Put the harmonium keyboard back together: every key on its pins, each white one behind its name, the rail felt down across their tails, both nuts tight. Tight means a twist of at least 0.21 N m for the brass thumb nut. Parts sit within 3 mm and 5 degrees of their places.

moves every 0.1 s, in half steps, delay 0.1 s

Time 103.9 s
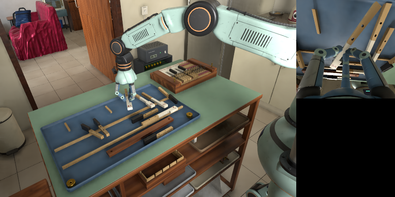C533 R470631455501600495597500524006t500482647i504506645m492505644e542537421

R564452568500422502500
R568474571500416502500
R564492568500416502500
R560498566500414502500
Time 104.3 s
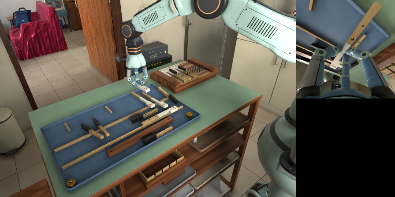C533 R483620468502600496572502570006t500482647i504506645m492505645e550527426

R556500560500414500500i488488490m513492491
R556500558500414500500
R554500558500414500500
R552500558500414500500
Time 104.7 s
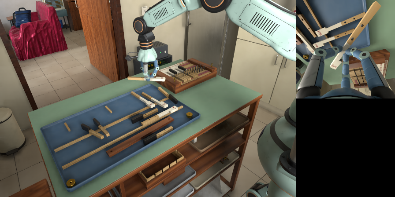C533 R496620481503600497516502599006t500482647i504505645m492505644e556524432

R552500556498414500500
R551500553498414500500
R552500556498414500500
R552500556498416500500
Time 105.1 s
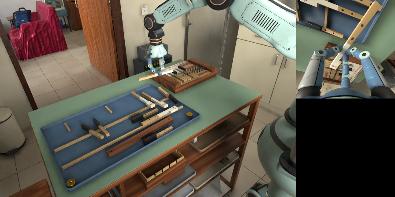C533 R508620493504600498453503588006t500482647i504505645m492505644e562524437

R552500556498416500500
R554500558498414498500
R556500560500414498500
R558500562500414498500
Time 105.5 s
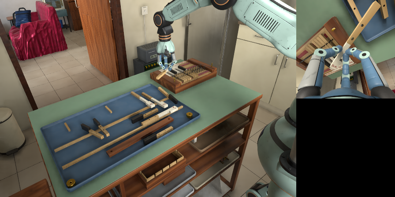C533 R519620506505600499410504543006t500482647i504505645m492505644e567526443

R564500566498414498500i489488491
R568500569498416498500
R569500573500422498500
R566500568502432498500
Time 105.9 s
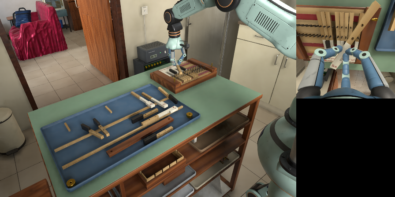C533 R533620520505600501402505481006t500482647i504505645m493505644e574529449

R552500556500450498500
R536500536500470498500
R519500519502484500500
hold
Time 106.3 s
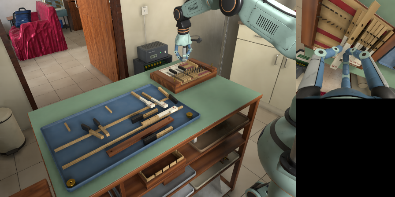C533 R545620532505600503416506446006t500482647i504505645m493505644e579534455

R500500500
hold
hold
B500496500
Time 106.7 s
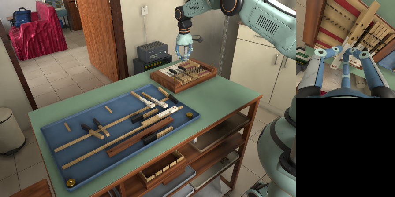C533 R545620532505600504418506444006t500482647i504505645m493505644e580534455

Rt500516492i489487491 B500489500
B501481501
B501474501
B501470501
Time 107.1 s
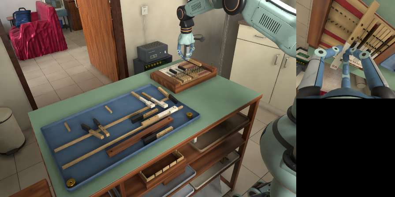C533 R549620535505600504418507443006t500482647i504505646m493505644e583534458

B501468500
B501469500
B501472501
B501478501
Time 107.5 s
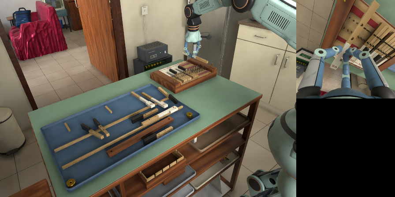C533 R560620544505600504418506443006t500482647i504505646m493505644e594534466

B500484501
B500492500
hold
hold
